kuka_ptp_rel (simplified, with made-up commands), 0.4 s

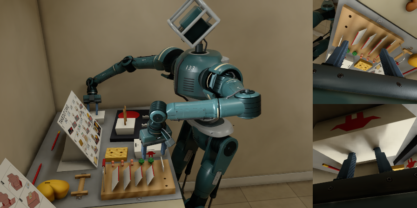R joints 72 67 -115 36 -22 74 -119, 430 -571 55, 23 54 -81, -92 39 -1, 40. L joints 106 65 -109 101 -69 77 116, 446 288 221, -3 -28 -96, 99 -12 0, 68. Torso joints 436. Base. Camera 901 1161 836, -44 -81 -38, -87 48 -2

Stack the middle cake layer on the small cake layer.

R: PTP_REL {A1 -0.18, A2 -0.45, A3 -0.02, A4 -0.76, A5 0.06, A6 0.52, A7 0.21}
R: GRIP(34.4)
